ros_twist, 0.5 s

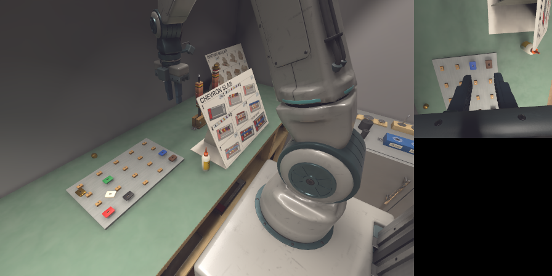R 530 -114 263, 0 -1 -100, -100 -1 0, 31. Base. Camera 82 300 562, 46 -63 -62, -80 -60 1

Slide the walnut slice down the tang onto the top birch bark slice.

twist: {linear: {x: -0.023, y: 0.077, z: -0.224}, angular: {x: 0.01, y: -0.01, z: 0.02}}
gripper: {position: 0.031}
cmd_vel: {linear: {x: 0.000, y: 0.000}, angular: {z: 0.000}}
